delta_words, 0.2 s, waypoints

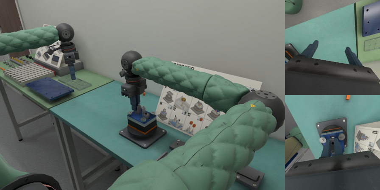R -56 506 868, 1 100 0, 65 0 76, 12. L -378 423 1087, 0 100 0, -29 0 96, 88. Camera 1487, -2 46 89, 100 5 0

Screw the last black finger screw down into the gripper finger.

R left 2 near 2 ccw 23
